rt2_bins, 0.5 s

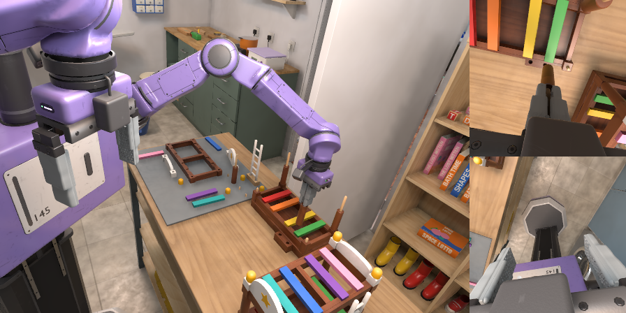R 348 -90 544, 0 0 -100, 0 -100 0, 94. L 564 432 211, -1 0 -100, 86 -52 -1, 7. Base. Camera 624 -317 793, -32 78 -54, 90 43 10

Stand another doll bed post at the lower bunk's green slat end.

0 128 128 128 128 128 128 0 147 116 123 128 128 125 255 128 128 128
